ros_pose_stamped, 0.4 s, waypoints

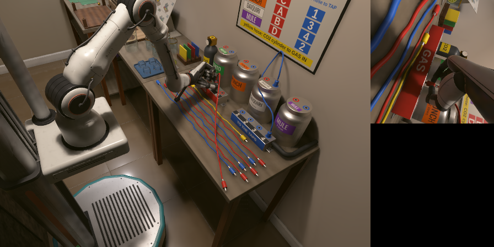R 772 128 75, 82 -44 -35, 48 87 3, 1, tips 24 50 154, 26 81 156, 9 64 89, -14 61 79, -31 60 72. Base. Camera 69 -696 866, 36 59 -72, 87 -50 2
pose: {position: {x: 0.7722, y: 0.1283, z: 0.0754}, orientation: {x: 0.213, y: 0.794, z: -0.131, w: 0.555}}
gripper: {position: 0.0014}
thumb: {thumb_x: 0.0239, thumb_y: 0.0497, thumb_z: 0.1537}
index: {index_x: 0.0258, index_y: 0.0811, index_z: 0.1559}
middle: {middle_x: 0.0091, middle_y: 0.0638, middle_z: 0.0888}
ring: {ring_x: -0.0141, ring_y: 0.0612, ring_z: 0.0789}
little: {little_x: -0.0313, little_y: 0.0595, little_z: 0.0717}
base: {forward: 0.0000, left: 0.0000, turn_left: 0.000}

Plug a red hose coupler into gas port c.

pose: {position: {x: 0.7693, y: 0.1256, z: 0.0624}, orientation: {x: 0.213, y: 0.794, z: -0.132, w: 0.553}}
gripper: {position: 0.0005}
thumb: {thumb_x: 0.0268, thumb_y: 0.0639, thumb_z: 0.1477}
index: {index_x: 0.0287, index_y: 0.0666, index_z: 0.1480}
middle: {middle_x: 0.0091, middle_y: 0.0637, middle_z: 0.0889}
ring: {ring_x: -0.0143, ring_y: 0.0614, ring_z: 0.0785}
little: {little_x: -0.0312, little_y: 0.0597, little_z: 0.0715}
